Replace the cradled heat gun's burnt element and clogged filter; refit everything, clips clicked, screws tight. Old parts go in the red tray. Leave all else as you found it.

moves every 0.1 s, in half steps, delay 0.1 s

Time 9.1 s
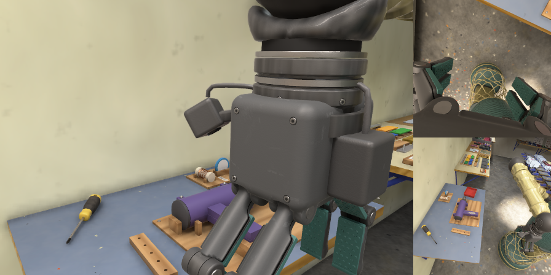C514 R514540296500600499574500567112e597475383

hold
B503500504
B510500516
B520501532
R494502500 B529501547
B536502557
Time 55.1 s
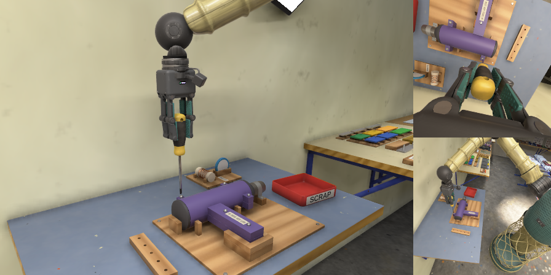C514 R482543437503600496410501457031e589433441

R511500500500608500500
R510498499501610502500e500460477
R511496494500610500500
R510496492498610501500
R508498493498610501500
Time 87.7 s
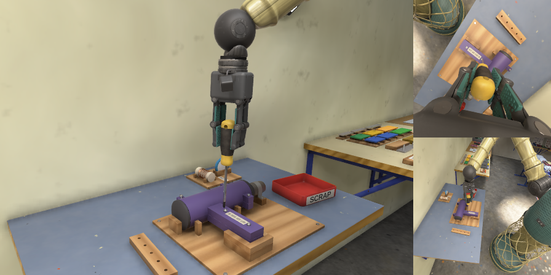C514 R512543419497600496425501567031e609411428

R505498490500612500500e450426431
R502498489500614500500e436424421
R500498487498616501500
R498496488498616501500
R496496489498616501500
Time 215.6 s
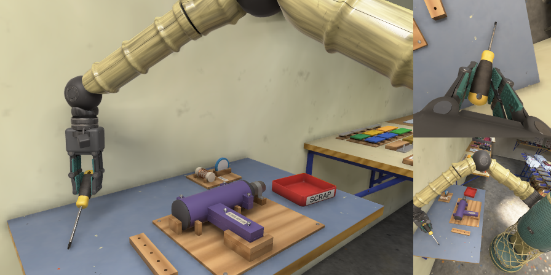C514 R424582436500600492400500499032e524465410

R499550522513500500500
R502548516508500499500
R502544512
R499534509504500501500
R500526506
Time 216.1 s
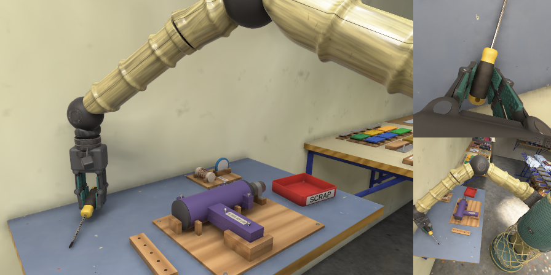C514 R424594441500600498400500499032e520472410

R501518502
R501512502
R500508500
hold
hold
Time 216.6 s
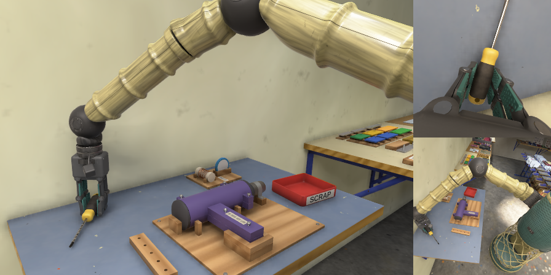C514 R424598442500600498400500499032e519474410

hold
R500502500504498499518
hold
hold
R499498498503500501500
hold
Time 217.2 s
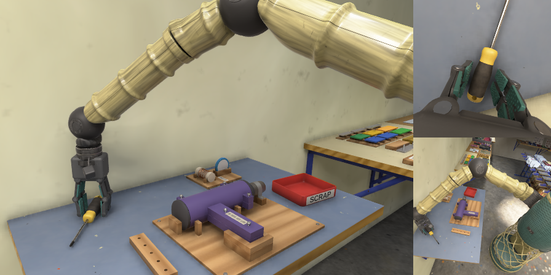C514 R424598442501600499400501499050e519473410

hold
hold
R500492500
R500484500
R501472497
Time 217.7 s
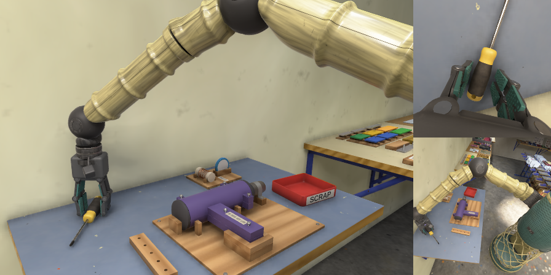C514 R424597442500600500400500499050e519472410

R501460497500500500503
R500436500
R504416499500504500500
R515410495500514500500
R532422489499526498500
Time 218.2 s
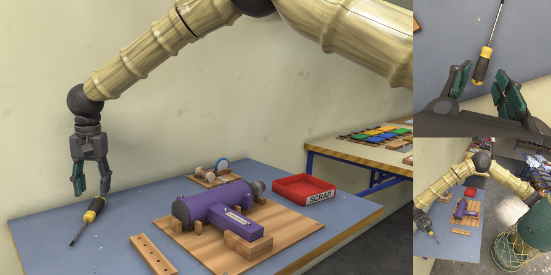C514 R425579442500600500400500503053e524461408

R553448481500544500500
R573470478500562500500
R592486473498576501500
R602494472497584499500
R606498468499588498500
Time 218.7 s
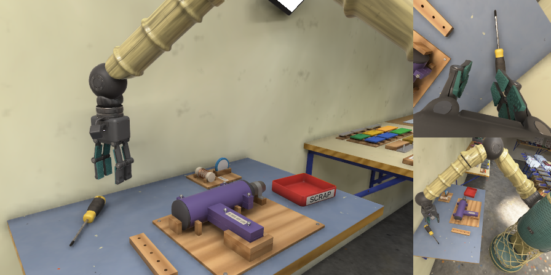C514 R446572436499600500419500558053e535441400

R604498469499588498503
R604498469499588498500
R606500468499588498500e515444429
R606500468499588498500e512448426
R604500469500588500500e510454428
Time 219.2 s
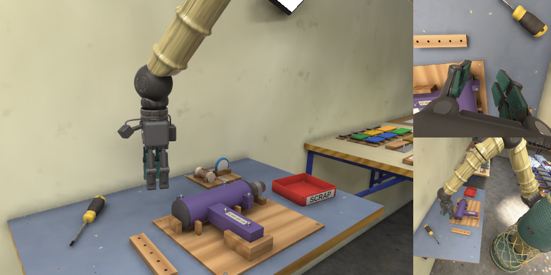C514 R474571428500600500488500599056e541424382

R604498471500588500500e510460433
R604500471499586498500e509466435
R604500469497586499500e507470438
R600504471497584499500e503476444
R579522476499566498500e493492469
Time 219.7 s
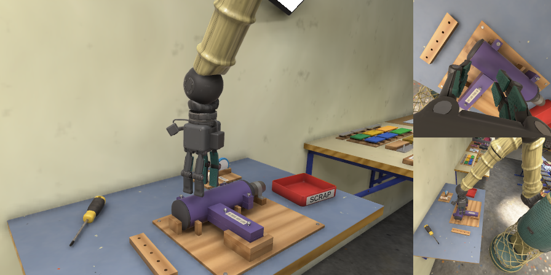C514 R502571420499600500564501577056e545415366

R552542484499544498500
R523550494499522498500
R508542499
R501522497
hold
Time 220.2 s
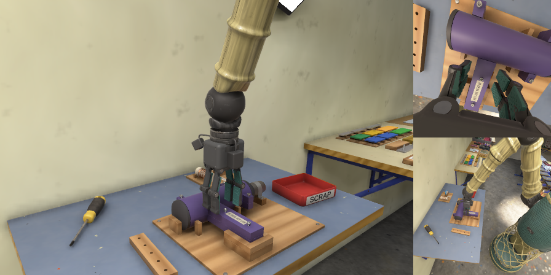C514 R509581418500600500579500562056e541418368

R499500498
hold
hold
hold
hold
R500502500
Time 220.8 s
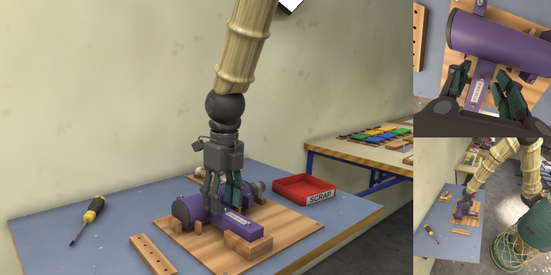C514 R509581418500600500578500562056e541418368

R499506503
R499510503500502500500
R498510501
R500510500
R500510500
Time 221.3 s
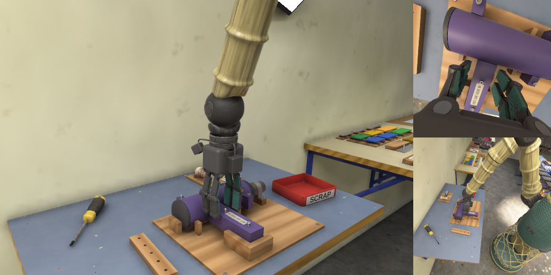C514 R509584418500600500579500561056e540420370

R500512500
R500512500
R500510500
hold
hold
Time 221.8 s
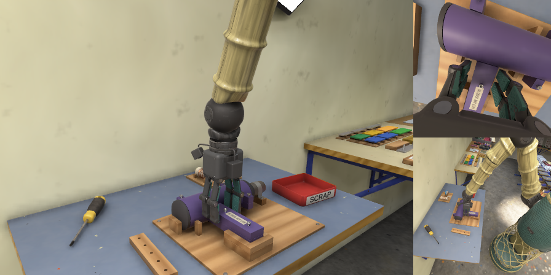C514 R509587418500600500579500561056e538421372

R499500498501500502480
hold
R500500500500500500500
R499500498
hold
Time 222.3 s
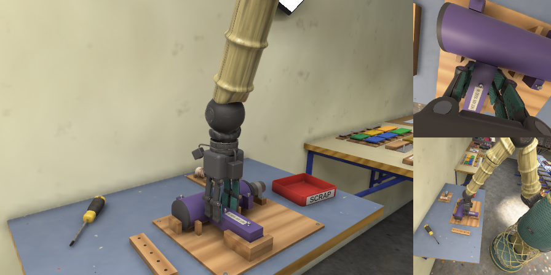C514 R509587419500600500579500561040e539421372

R499500498500500500493
R500500500500500500504
hold
hold
R499496498
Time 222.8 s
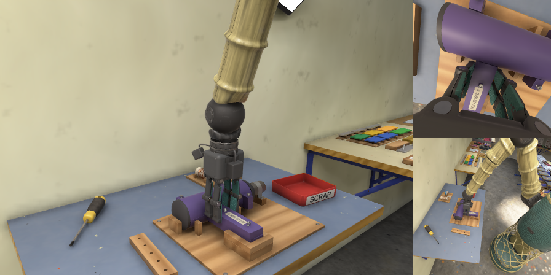C514 R509587419500600500579500561040e539421373

R499494498
R499494498
R499494498
hold
hold
